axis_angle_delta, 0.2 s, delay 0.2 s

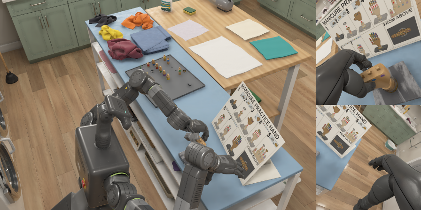R 411 -401 322, 0 0 -100, 100 0 0, 96, tips 15 -12 123, 21 106 124, 4 106 125, -13 107 122, -28 104 102. L 489 -110 169, 0 1 -100, -99 -14 -1, 22, tips 13 -28 124, 25 -64 125, 6 -66 125, -10 -43 56, -22 -42 51. Base. Camera -13 -940 1296, 26 69 -68, 92 -40 -5

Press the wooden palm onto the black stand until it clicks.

right position: 0.0 0.0 0.0
left position: 0.1 0.0 -1.7; rotation: -0.01 -0.25 -0.97 0.1; gripper: 0.7; thumb: 0.7 -3.9 -1.8; index: -0.4 2.0 -0.7; middle: -0.1 2.1 -1.0; ring: 0.0 0.0 0.0; little: 0.1 0.1 0.1
base: 0.0 0.0 0.0
